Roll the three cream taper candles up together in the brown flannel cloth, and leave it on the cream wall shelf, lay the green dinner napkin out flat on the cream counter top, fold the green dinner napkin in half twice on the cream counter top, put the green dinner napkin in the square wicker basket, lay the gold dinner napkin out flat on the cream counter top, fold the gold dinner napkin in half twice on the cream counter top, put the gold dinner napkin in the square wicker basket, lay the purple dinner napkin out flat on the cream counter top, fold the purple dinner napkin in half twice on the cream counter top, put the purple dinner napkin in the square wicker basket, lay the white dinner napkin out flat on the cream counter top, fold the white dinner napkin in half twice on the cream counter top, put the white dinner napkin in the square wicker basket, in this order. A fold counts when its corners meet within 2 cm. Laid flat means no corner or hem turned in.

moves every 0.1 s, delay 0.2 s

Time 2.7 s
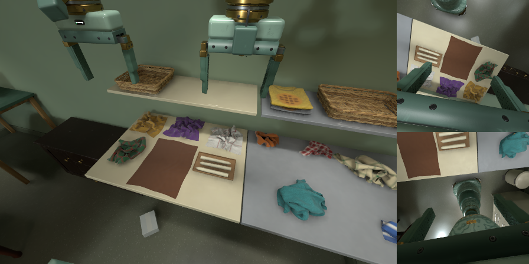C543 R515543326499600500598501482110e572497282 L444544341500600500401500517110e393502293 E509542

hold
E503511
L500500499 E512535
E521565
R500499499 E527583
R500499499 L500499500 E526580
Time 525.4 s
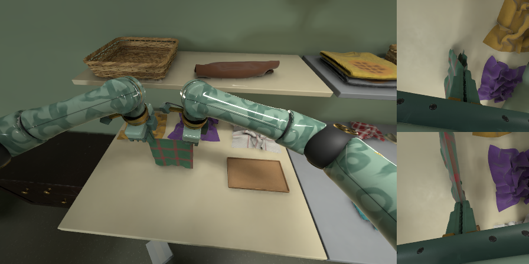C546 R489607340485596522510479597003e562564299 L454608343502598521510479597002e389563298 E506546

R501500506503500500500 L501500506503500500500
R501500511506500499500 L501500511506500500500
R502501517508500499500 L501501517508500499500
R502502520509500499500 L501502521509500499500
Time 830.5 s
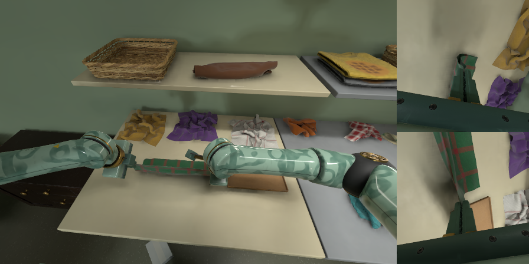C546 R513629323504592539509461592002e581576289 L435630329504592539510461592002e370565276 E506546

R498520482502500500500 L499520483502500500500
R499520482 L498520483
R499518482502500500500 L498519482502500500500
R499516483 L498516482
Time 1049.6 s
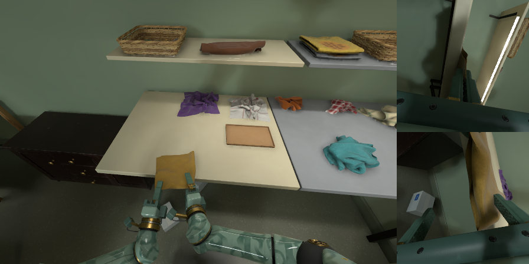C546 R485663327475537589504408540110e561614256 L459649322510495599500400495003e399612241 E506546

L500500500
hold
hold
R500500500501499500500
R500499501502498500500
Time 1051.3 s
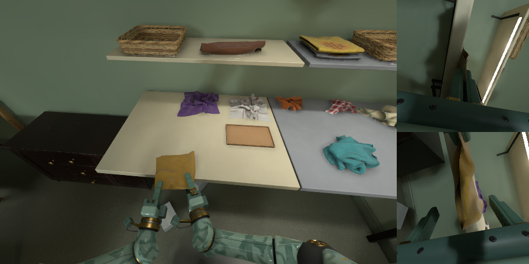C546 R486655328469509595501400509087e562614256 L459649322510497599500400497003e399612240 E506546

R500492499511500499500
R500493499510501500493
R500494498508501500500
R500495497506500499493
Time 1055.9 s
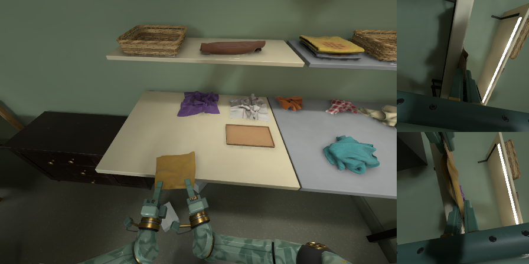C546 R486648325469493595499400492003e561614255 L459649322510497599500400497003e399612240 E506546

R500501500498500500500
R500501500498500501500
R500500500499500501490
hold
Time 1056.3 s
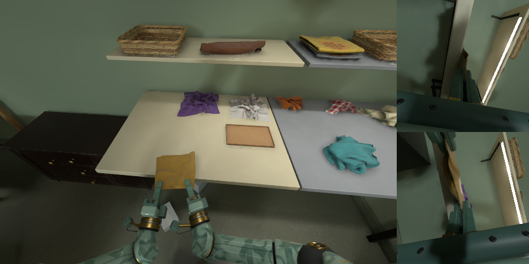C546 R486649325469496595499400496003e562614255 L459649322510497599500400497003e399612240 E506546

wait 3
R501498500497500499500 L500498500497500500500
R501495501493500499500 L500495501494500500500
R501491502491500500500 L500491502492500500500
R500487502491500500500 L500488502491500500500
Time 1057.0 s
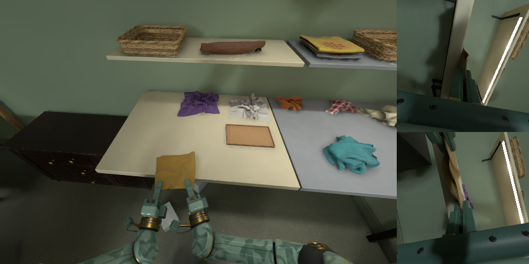C546 R486648325469498595500400498003e563614255 L459648322510498599500400498003e398612240 E506546

R500486503490500500500 L500487503490500499500e487492503
R499486503490500500500 L500487503489501499500
R500486504490501500500 L500486504489501500500
R500486505490501500500 L500486505490501500500
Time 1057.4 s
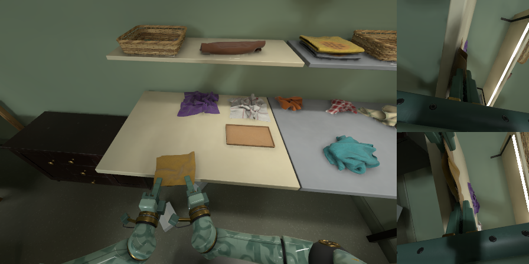C546 R486644326469512594499401512003e568613256 L459644324510512599500401512003e394609241 E506546

R501486506490501500500e504495509 L500486506490501500500
R501486507489501499500 L500486508490502500500
R500486508489502499500 L500485510490502499500
R500485509490502500500 L500485510490501499500
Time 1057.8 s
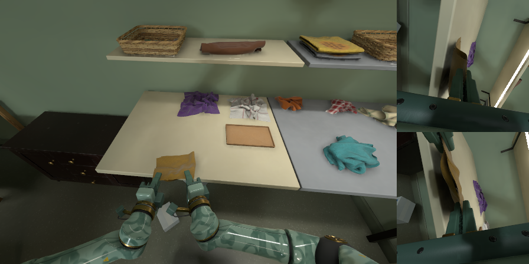C546 R486638328470525592500404527003e570611258 L459638326512527596500404527003e389606243 E506546

R500484509490501500500 L500484510490501500500
R500483509490501500500 L500483510489502500500
R500482509490502500500 L500482511489502500500
R500482509490502499500 L500481511490501500500
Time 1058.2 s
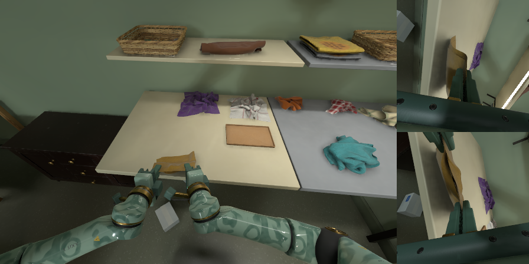C546 R486631332472540587500409542003e570609262 L459632330514541590500409541003e387604249 E506546

R500479510491501499500e492492514 L501478511491501500500
R500474511492501500500e491490516 L502475512492502500500
R501471512492502500500e488491515 L501471514492502500500
R501469513492502500500e485491515 L500469515492502500500e503490530
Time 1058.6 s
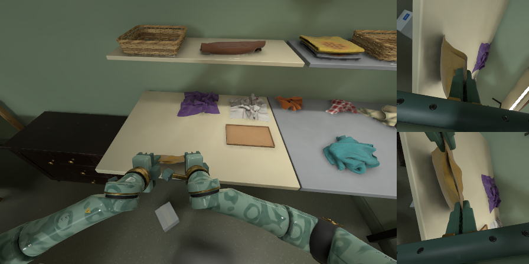C546 R486623336474552581501416554003e567607267 L459623335515554583502416554003e387601257 E506546

R501469513492502500500e484490515 L501469514492502500500
R500472512493502500500e484489514 L501472513492502500500
R500479509494502500500e486491511 L501479510493502500500
R501486506495502500500 L501486506495501500500
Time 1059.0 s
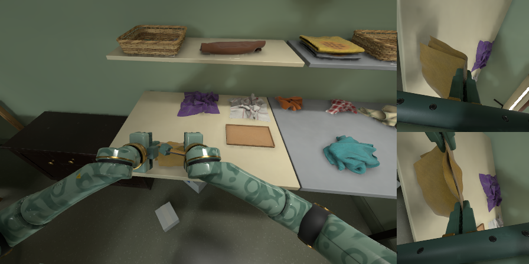C546 R487610342476561575503423564003e561603274 L459610341517563576504423563003e389597269 E506546

R501493502 L501493503497501500500
R500497500
hold
hold
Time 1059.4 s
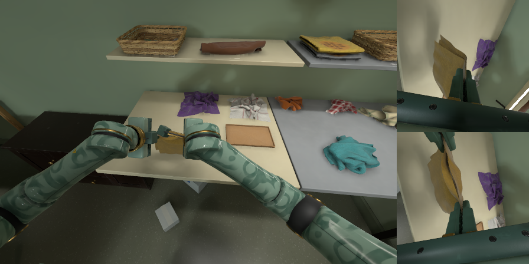C546 R487604345478567571504428569003e557600277 L460604344519569570505428569003e391595276 E506546

hold
hold
hold
hold
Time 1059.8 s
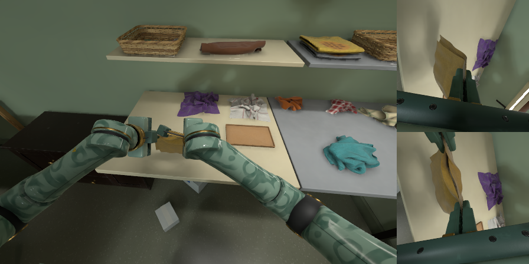C546 R487603345478566571505428569003e557600277 L460604345519569570505428569003e391594276 E506546

hold
hold
hold
hold
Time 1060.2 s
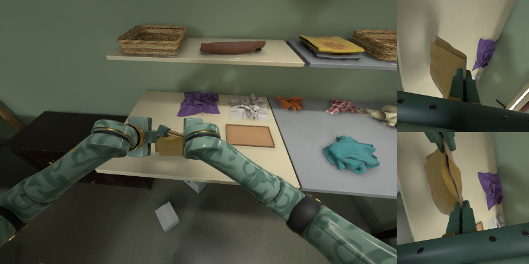C546 R487603345478566571505428569003e557600277 L460604345519569570505428569003e390595276 E506546

hold
hold
hold
hold
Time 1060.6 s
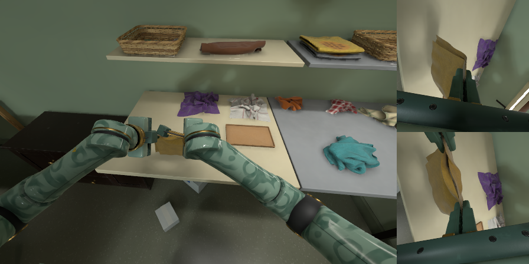C546 R487604345478566571505428569003e557600277 L460604345519569570505428569003e390595276 E506546

hold
hold
hold
hold
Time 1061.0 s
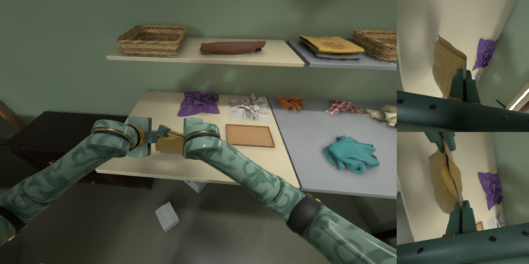C546 R487604345478566571505428569003e557600277 L460604345519569570505428569003e390595276 E506546

hold
hold
hold
hold
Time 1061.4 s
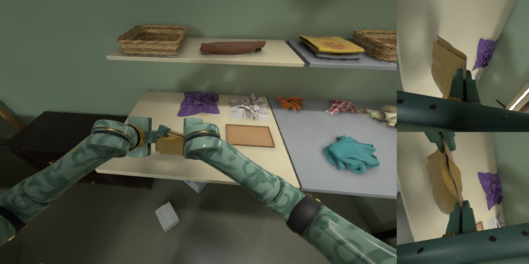C546 R487604345478566571505428569003e557600277 L460604345519569570505428569003e390595276 E506546

R500494500 L499494500501500500500
R499488501501501500500 L499487500
R499479502 L499478502501500500500
R498470502502500500500 L499470503502501500500
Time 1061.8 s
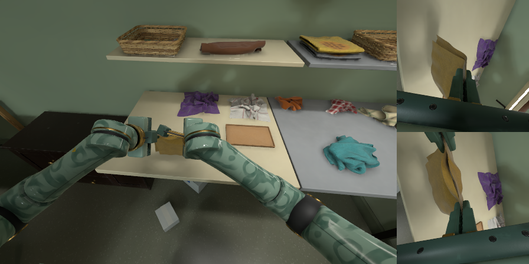C546 R487603345478566571505428569003e556600277 L459603345519568570505428569003e390594276 E506546

R498461502502500500500 L498462503502501500500
R498457503502501500500 L497457504502501500500
R498452503503501500500 L498452504502501500500
R498449504503501500500 L498449504502501500500
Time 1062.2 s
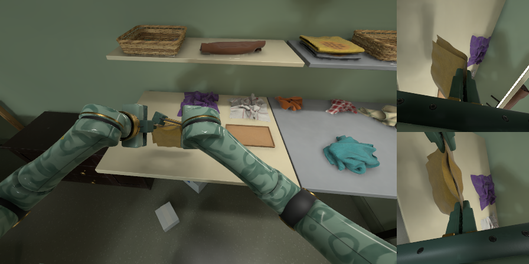C546 R486590346478565573505426567003e552596281 L459591346520566572506426567003e391590282 E506546

R498448503503502500500e478474516 L498448504503501499500
R498450502503502499500e488467520 L498450503503501499500
R498453502503501499500e498462523 L499452502503501500500
R499456502503500500500e504460521 L500455502503501500500
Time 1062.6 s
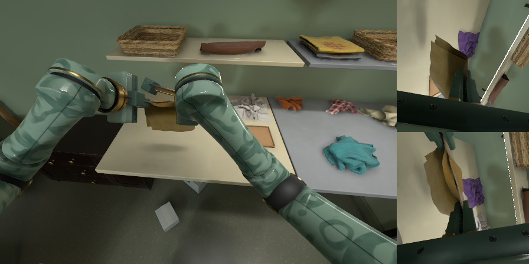C546 R485569347479562576506423564003e543587287 L458569348521564574506423564003e391578292 E506546

R501458502503500500500e508460519 L501458501504501500500
R501458501504500500500e510460517 L501458500505500500500
R501458500506500500500e511458515 L501457500505500499500
R501456500506500500500e509459511 L501455501506500499500
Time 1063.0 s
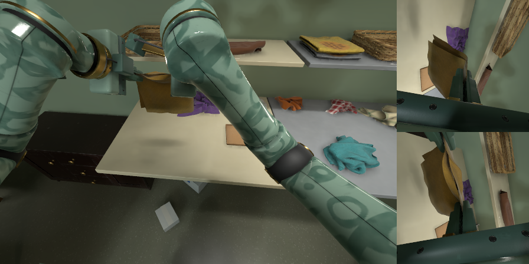C546 R485550348481558579506420560003e543570296 L457550349522560577507420560003e392565299 E506546

R501455501506500499500 L502455501507500499500
R501456500506500499500 L502456500507500499500e509475509
R501458500507500500500e504466503 L501458499506500500500e509477509
R502461501507500500500e510466503 L501461500506500500500
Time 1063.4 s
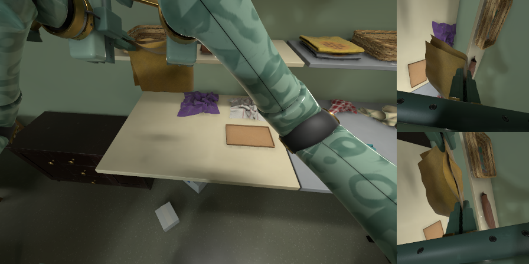C546 R485531349482552584505416553003e546553301 L458531350523553582506416553003e394552304 E506546

R503465500506500500500 L502465500506500499500
R502472500505500500500 L502471500506500499500
R500479500505500499500 L500479500505500499500
R500486500504500499500 L500486500504500500500
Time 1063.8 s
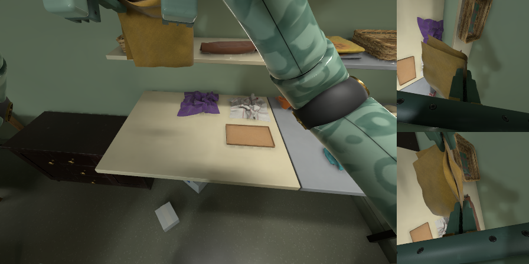C546 R486513349482544588505411545003e547539301 L458514350523546586505411546003e398542307 E506546

L501493499503500500500
R501498499 L501497499
hold
hold
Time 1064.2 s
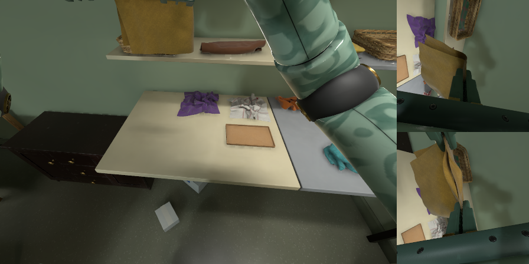C546 R486507349482540590504409541003e547536301 L459507350523541588504409541003e400539307 E506546

hold
hold
B501500500
B503500500
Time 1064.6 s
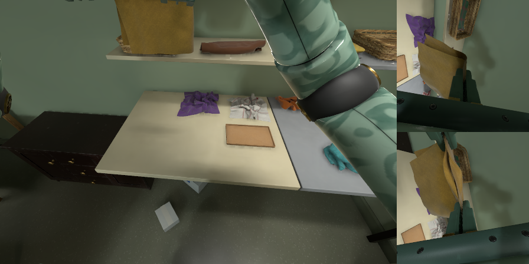C546 R486507349482539590504409541003e547536301 L459507350523540588504409541003e400539307 E506546

L500500500 B506500500
B509500500
R500500501 B512500500
B515500500
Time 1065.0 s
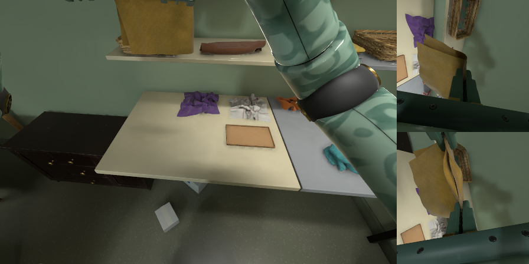C546 R486507349482539590504409541003e547536301 L459507350523540589504409540003e400540308 E506546

B517500500
B520500500
B522500500
B523500500
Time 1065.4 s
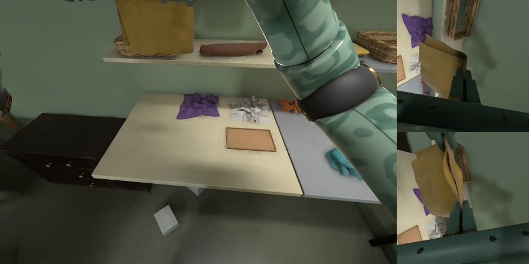C546 R486507349482539590504409541003e547536301 L459507350523540588504409541003e400540307 E506546

B525500499
B526500499
B527500500
B527500500
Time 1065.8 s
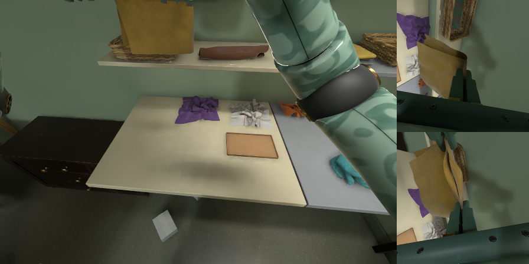C546 R486507349482539590504409541003e547536301 L459507350523540588504409541003e400540308 E506546

B527500500
B527500500
B526500500
B525500500
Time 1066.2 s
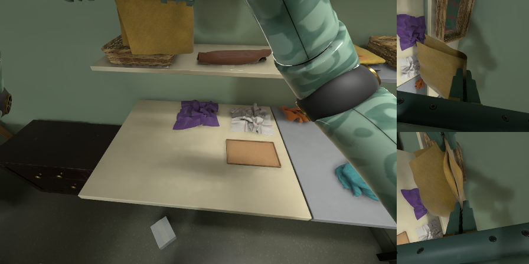C546 R486507349482540590504409541003e547536301 L459507350523540588504409541003e400540307 E506546

B524500500
B522500500
B520500500
B519500500
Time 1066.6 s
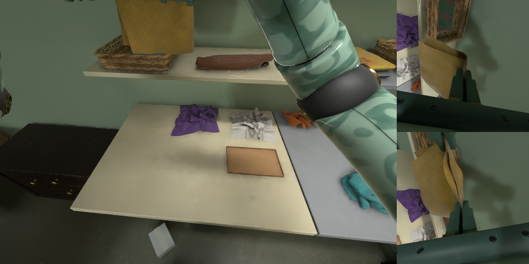C546 R486507349482540590504409541003e547536301 L459507350523540588504409541003e400540307 E506546

B516500500
B513500500
B511500499
B508500500
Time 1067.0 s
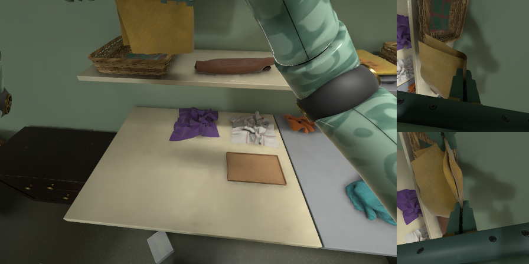C546 R486507349482540590504409541003e547536301 L459507350523540588504409541003e400540307 E506546

B505500500
B502500501
B500500511
B499500528
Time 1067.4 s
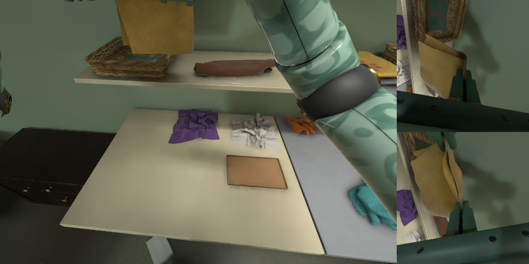C546 R486507349482540590504409541003e547536301 L459507350523540588504409541003e400540307 E506546

R499499499501500500500 B500500544
B500500556
B500500562
B500500562
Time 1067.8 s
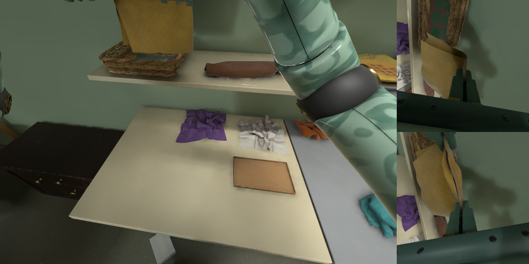C546 R486507349482539590504409540003e547536301 L459507350523540589504409541003e400540308 E506546

B500500557
B500500545
B500500528
hold
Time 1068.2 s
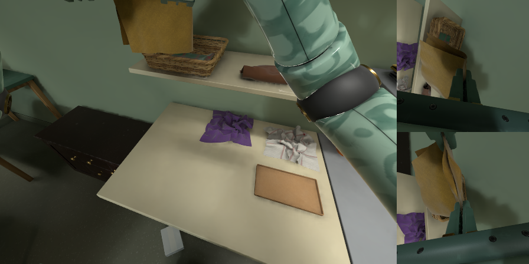C546 R486507349482539590504408540003e547536301 L459507350523540588504409540003e400540307 E506546

hold
hold
hold
hold
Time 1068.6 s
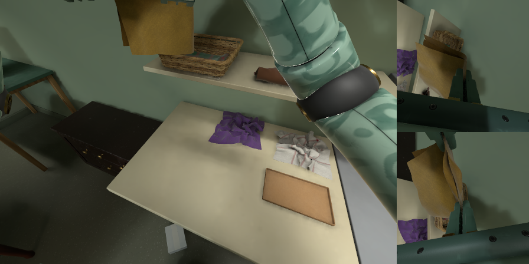C546 R486507349482539590504408540003e547536301 L459507350523540588504409541003e400540307 E506546

hold
hold
hold
hold
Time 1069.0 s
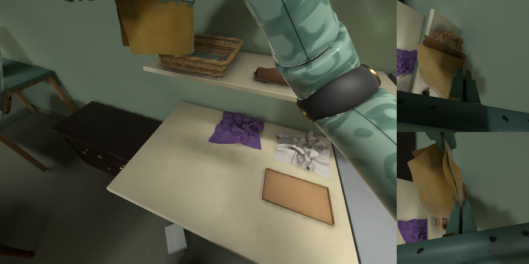C546 R486507349482539590504408540003e547536301 L459507350523540588504409541003e400540307 E506546

hold
hold
hold
hold
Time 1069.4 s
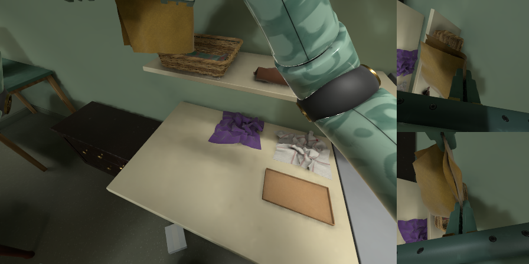C546 R486507349482539590504408540003e547536301 L459507350523540588504409541003e400540307 E506546

hold
hold
hold
R502499502501501500500 L502499503501501500500
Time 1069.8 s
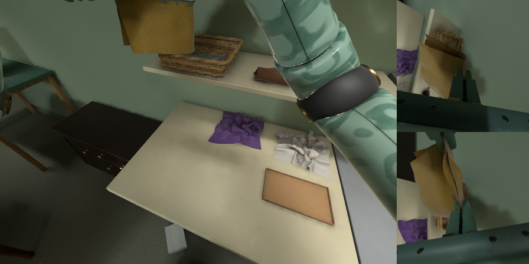C546 R486507349482539590504408540003e547536301 L459507350523540588504409541003e400540307 E506546

R504498505502502500500 L504499507502503500500
R507498511502504500500 L506499513503503499500
R509498515502504499500 L508498518503503499500
R511497518503504499500 L511497523503504499500
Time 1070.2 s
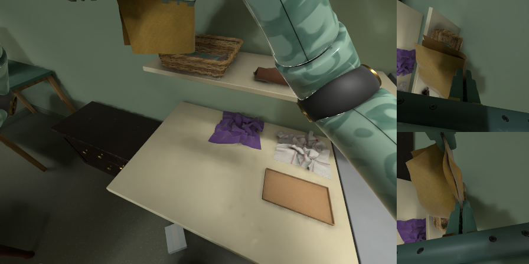C546 R487507350484538591505408539003e548536301 L460507352525540588505408539003e401541308 E506546

R512497521504505500500 L513497526504505499500e524517508
R513497524504505500500 L515497529505505499500e526517508
R514497526504505499500 L515497531505505499500e523513506
R515497526504505499500 L515497532504505499500e521509505
